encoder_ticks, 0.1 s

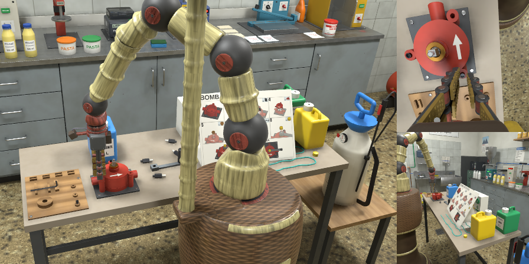R joints -47 17 40 94 0 30 141, 385 381 85, 0 0 -100, -100 8 0, 15. Torso joints 295. Base. Camera -930 528 1012, 81 -32 -50, -33 -94 6
1514,2238,2501,3113,2054,2385,3656,15,295,0,0,2048

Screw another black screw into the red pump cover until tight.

1511,2236,2503,3115,2051,2386,3304,16,295,0,0,2048
